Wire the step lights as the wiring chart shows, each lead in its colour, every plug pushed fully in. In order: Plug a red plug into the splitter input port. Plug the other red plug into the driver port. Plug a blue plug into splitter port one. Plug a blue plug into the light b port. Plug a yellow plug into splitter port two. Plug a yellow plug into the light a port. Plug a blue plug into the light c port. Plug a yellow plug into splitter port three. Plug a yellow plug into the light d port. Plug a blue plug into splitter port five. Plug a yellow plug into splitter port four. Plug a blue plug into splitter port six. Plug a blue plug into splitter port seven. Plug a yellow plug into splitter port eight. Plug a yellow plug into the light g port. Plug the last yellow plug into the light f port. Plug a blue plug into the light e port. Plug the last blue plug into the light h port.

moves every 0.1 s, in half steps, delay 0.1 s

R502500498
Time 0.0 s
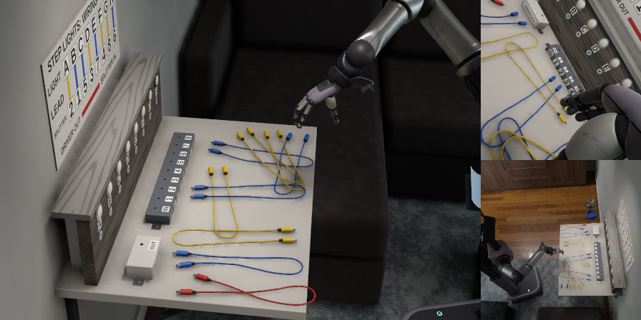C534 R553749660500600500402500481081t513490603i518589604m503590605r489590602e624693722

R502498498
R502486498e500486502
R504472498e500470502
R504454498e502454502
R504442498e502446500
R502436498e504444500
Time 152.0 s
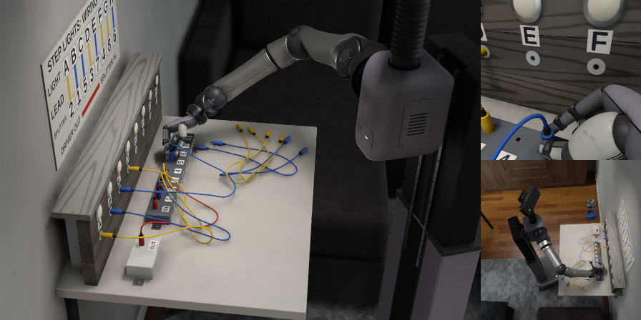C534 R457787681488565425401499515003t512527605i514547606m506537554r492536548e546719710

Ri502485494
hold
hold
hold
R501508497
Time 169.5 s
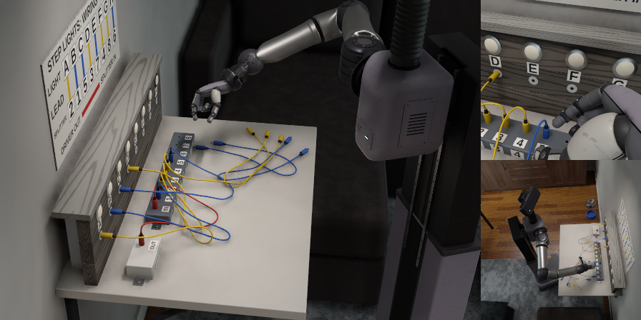C534 R479762685483573434403499525015t512520605i513559606m505536562r492534555e578704718

R501500517519464498500
R500500529532444499500
R497500538545430502500
R496502541553424505500
R495506539556424513500
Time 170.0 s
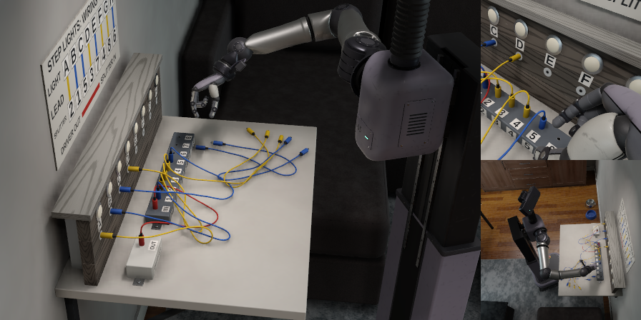C534 R480762691503585447401498490015t512520605i513559606m505536562r492534555e574707718

R496512537557424521500
R497520532556426528500
R500528529555428535500
R502538525553430540500
R504544520549432546500
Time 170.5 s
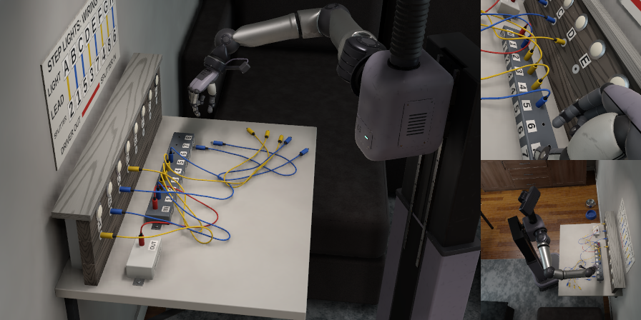C534 R479766700503599489421496439015t512520605i513559606m505536562r492534555e566706718

R506550515543432553500
R507556512539434559500
R507566512534436562500
R509574511528438564500
R509578509521448557500
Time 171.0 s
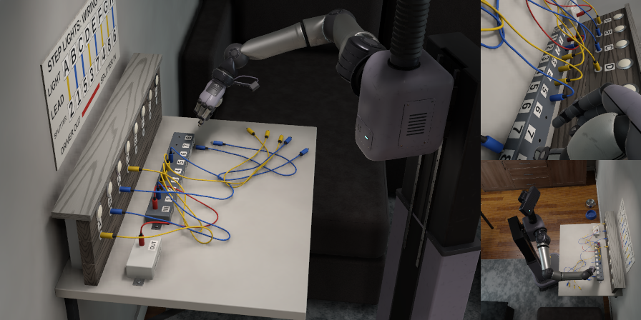C534 R479777704463592510461494408015t512520605i513559606m505536562r492534555e570710718

R508580508514460546500
R503574503507474530500
R499564498
R498542496
R499522498
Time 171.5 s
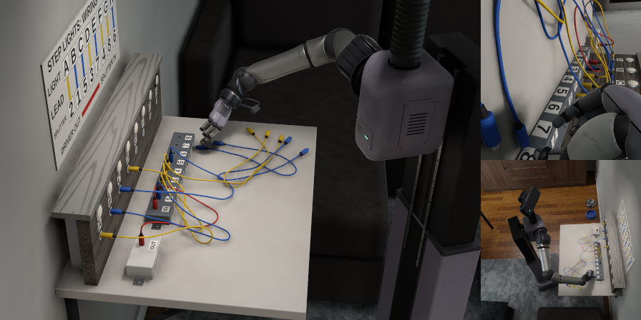C534 R479791706439579505485494401015t512520605i513559606m505536562r492534555e572723715

hold
hold
hold
R496510500503500501500
R492520501503498501500
R492528501
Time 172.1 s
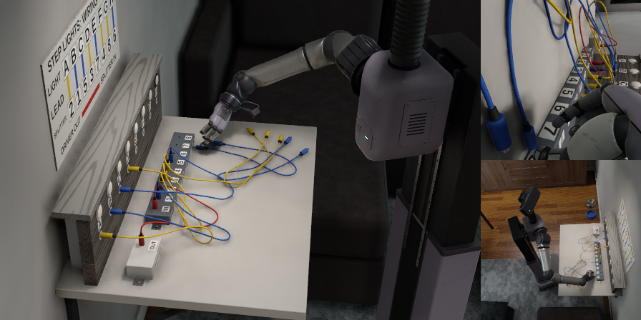C534 R479793706439579505485494401015t512520605i513559606m505536562r492534555e571724714

R494532501
R495530498
R497524497
R499518498
R499512498
